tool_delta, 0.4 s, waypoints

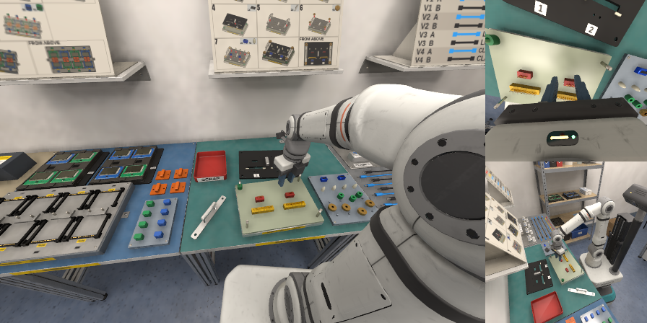R 158 456 384, -1 100 0, 90 1 43, 32. Base. Camera 549, 0 68 73, 100 0 0

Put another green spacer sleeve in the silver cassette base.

R424630517499499514500 B500500500
